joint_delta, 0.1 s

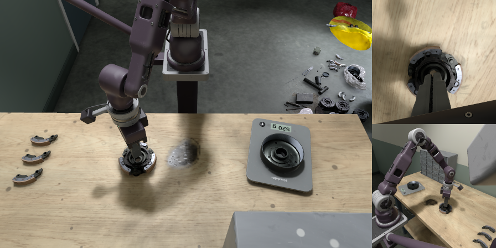R joints 2 35 -16 109 16 38 32, 459 -130 48, 0 0 -100, -87 -50 0, 0. Camera 871 22 678, -63 -2 -78, -2 100 -1

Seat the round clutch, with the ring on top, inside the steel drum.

R501503501501501496499501
